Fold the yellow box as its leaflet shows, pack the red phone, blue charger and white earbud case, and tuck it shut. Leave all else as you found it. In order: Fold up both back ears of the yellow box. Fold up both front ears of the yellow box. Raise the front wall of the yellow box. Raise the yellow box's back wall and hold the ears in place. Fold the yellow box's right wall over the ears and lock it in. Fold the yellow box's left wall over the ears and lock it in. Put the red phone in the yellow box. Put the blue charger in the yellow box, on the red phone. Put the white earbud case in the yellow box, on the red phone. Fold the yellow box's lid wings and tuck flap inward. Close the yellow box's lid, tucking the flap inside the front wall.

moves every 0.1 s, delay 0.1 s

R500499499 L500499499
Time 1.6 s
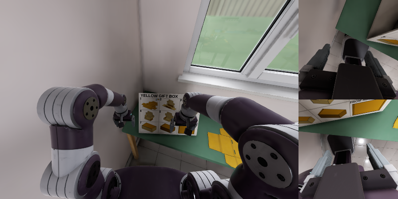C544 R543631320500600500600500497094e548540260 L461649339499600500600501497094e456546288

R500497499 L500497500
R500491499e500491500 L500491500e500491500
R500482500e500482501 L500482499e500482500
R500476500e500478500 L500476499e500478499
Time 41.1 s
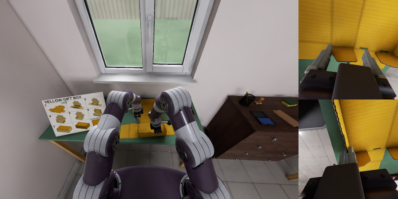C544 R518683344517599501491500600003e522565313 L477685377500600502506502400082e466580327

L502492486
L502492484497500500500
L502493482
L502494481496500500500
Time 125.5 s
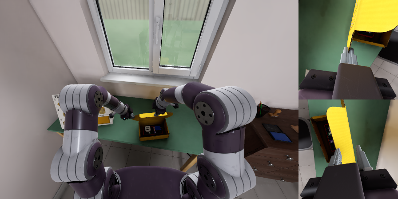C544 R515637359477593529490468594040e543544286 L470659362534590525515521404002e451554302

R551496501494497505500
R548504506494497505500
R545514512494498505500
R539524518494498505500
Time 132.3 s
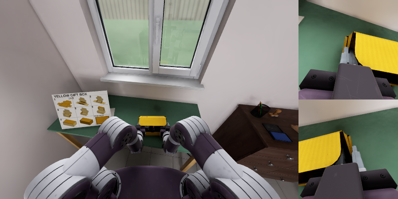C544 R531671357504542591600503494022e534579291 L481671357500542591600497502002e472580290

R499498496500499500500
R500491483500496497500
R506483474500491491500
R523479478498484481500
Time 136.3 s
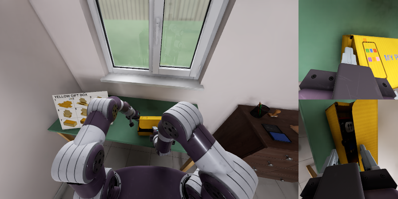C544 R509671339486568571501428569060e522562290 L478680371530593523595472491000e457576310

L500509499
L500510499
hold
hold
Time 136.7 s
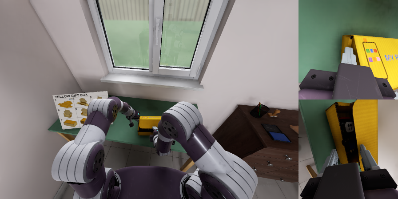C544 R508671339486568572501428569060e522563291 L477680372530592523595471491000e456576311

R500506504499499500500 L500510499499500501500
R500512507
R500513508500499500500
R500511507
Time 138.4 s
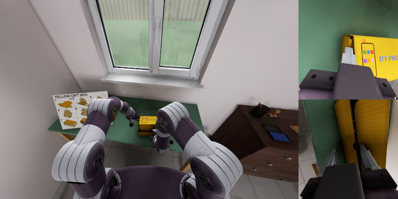C544 R508686342484575564499435576060e520573302 L477680372531592523595471491000e456576311

L496481495
L501468494499499501500
L509466490496499502500
L520473487495499502500
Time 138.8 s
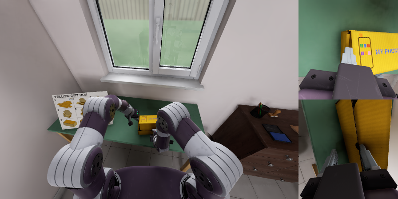C544 R509686342484576564499435576060e520573300 L477671368529593521596471493000e457568305

L527484487495499502500
L532494487495499502500
L532502487495499501500
L521508489
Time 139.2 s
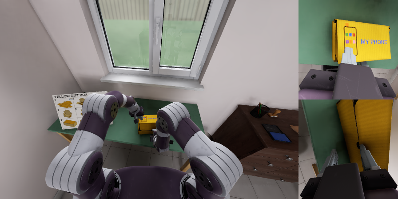C544 R509686342484576564499436576060e520573301 L489666363526595515597474497000e464565304

L507510492
L500511493
L500512493
L500513494
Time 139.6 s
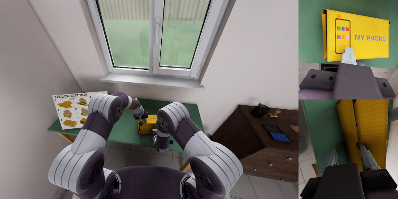C544 R508686342484576564499436576060e520573301 L493669361526595514596474497000e465566304

L500513496
L500507498
hold
hold
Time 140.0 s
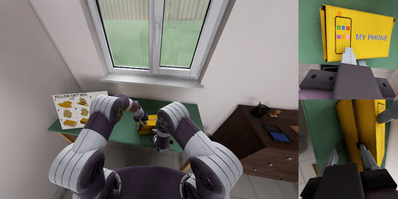C544 R508686342484576564499436576060e520573301 L493673359526596513596474497000e465568305

hold
R502492494
R503484488
R504479482 L500503499
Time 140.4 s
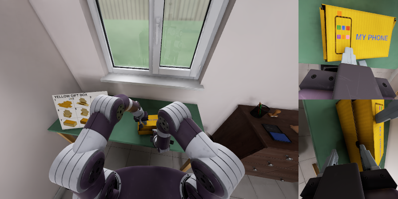C544 R509682339484576564499436576060e521570298 L493673359526596513596474497000e465568305

R507476480500500500515 L500507498
R521477485 L500510498
R535480492 L499512498
R542482496 L500512499500500501500
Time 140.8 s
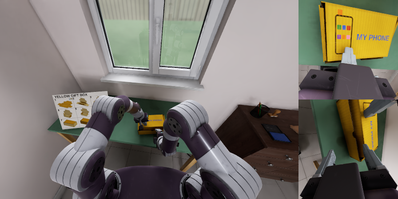C544 R518673334484575564500436576075e530560291 L493677359526595513596474497000e465570306

R544481496 L500510499
R543481495 L500506499
R541482495 L499500499
R526489497 L499490499
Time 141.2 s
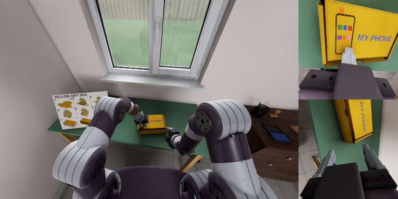C544 R536665332483575563500436577075e546553284 L493680358526596513597474497000e466572307

L497481498500500500540
R501499499 L483474491500500500540
L467470485500500500540
L460469481500500500540
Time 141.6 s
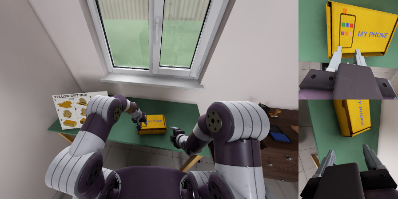C544 R538664332484576563500436577075e548552283 L483668354526596514597474497057e461564300

L459469481500500500533
L460470481
L463472482
L476483488
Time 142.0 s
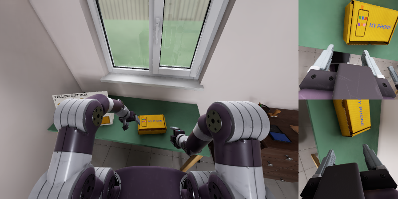C544 R538664332484576563500436577075e548552283 L468657347527595515596473497076e453555287

L492494495
hold
hold
L500500500
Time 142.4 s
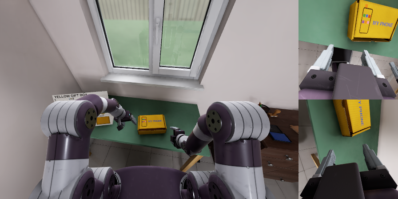C544 R538664332484576563500436577075e548552283 L466655346526596514597474497076e452555286

hold
hold
hold
hold
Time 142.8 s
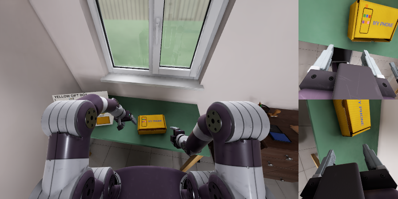C544 R538664332484576563500436577075e548552283 L466655346526596514597474497076e453555286

hold
hold
hold
hold
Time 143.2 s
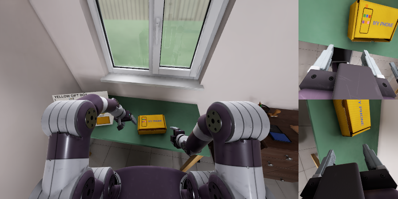C544 R538664332484576563500436577075e548552283 L466655346526596514597474497076e452555286

done
